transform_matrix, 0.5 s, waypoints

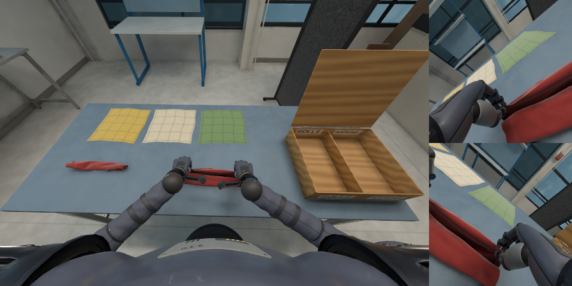R 412 -110 60, 17 0 -99, 99 -1 17, 0, tips 16 42 123, 21 56 125, 4 54 124, -12 51 122, -28 53 110. L 436 129 51, 17 0 -99, -99 1 -17, 0, tips 16 -43 122, 21 -56 125, 4 -54 124, -13 -51 122, -27 -54 109. Base. Head 0 54. Camera 124 0 715, 58 0 -81, 0 -100 0
right matrix: 0.007 0.986 0.168 0.412 1.000 -0.008 0.002 -0.110 0.003 0.168 -0.986 0.060; gripper: 0.000; thumb: 0.016 0.042 0.123; index: 0.021 0.056 0.125; middle: 0.004 0.054 0.124; ring: -0.012 0.051 0.122; little: -0.028 0.053 0.110
left matrix: -0.012 -0.986 0.165 0.436 -1.000 0.012 -0.004 0.129 0.002 -0.165 -0.986 0.051; gripper: 0.000; thumb: 0.016 -0.043 0.122; index: 0.021 -0.056 0.125; middle: 0.004 -0.054 0.124; ring: -0.013 -0.051 0.122; little: -0.027 -0.054 0.109
base: 0.000 0.000 0.000
head: 0.000 0.948

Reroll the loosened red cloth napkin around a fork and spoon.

right matrix: 0.007 0.974 0.225 0.366 1.000 -0.008 0.003 -0.111 0.005 0.225 -0.974 0.061; thumb: 0.016 0.048 0.121; index: 0.021 0.050 0.123
left matrix: -0.012 -0.974 0.225 0.404 -1.000 0.011 -0.005 0.131 0.002 -0.225 -0.974 0.053; thumb: 0.016 -0.048 0.121; index: 0.021 -0.051 0.124; middle: 0.004 -0.053 0.123; ring: -0.013 -0.052 0.122
head: -0.002 0.948
